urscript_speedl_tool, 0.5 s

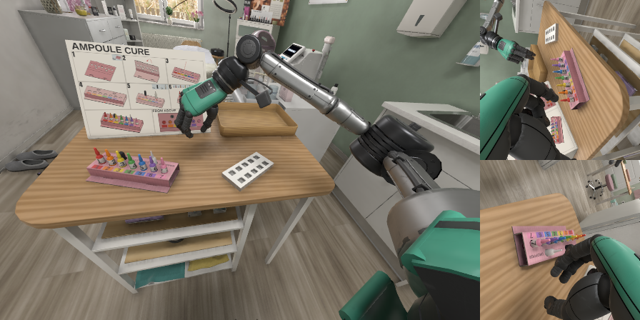R -88 241 391, -20 93 31, -82 1 -57, 25, tips 15 27 125, 23 67 125, 7 66 126, -10 40 66, -21 39 59. L -485 192 134, -11 78 62, -98 0 -18, 61, tips 15 5 124, 15 -99 126, 6 -44 74, -10 -40 66, -21 -39 60. Base. Head -30 28. Camera 1200, 8 64 76, 99 -12 0

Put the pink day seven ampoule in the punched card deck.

speedl(in_tool([-0.004, -0.061, 0.004, 0.13, 0.04, 0.46]), a=5) # right
rq_move(189) # right
set_thumb([0.000, 0.000, 0.000]) # right
set_index([0.000, 0.000, 0.000]) # right
set_middle([0.000, 0.000, 0.000]) # right
set_ring([0.000, 0.000, 0.000]) # right
set_little([0.000, 0.000, 0.000]) # right
speedl(in_tool([0.000, 0.000, 0.000, 0.00, 0.00, 0.00]), a=5) # left
rq_move(92) # left
set_thumb([0.000, 0.000, 0.000]) # left
set_index([0.000, 0.000, 0.000]) # left
set_middle([0.000, 0.000, 0.000]) # left
set_ring([0.000, 0.000, 0.000]) # left
set_little([0.000, 0.000, 0.000]) # left
set_base([0.000, 0.000, 0.000])
set_head([0.00, 0.00])
